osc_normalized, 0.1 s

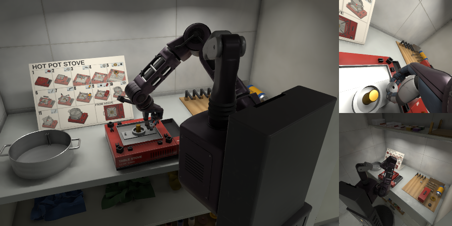R 444 -58 91, 0 0 -100, 37 -93 0, 22, tips 13 21 105, 20 55 105, 5 57 105, -9 35 50, -18 34 45. Base. Camera -339 466 643, 69 -55 -47, -62 -79 1

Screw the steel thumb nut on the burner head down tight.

[0.000, 0.000, 0.000, 0.000, 0.000, 0.000, 0.18, 0.000, -0.013, 0.001, 0.001, 0.031, -0.001, 0.000, 0.012, 0.000, 0.000, -0.001, 0.006, 0.000, 0.000, 0.000, 0.000, 0.000, 0.000]
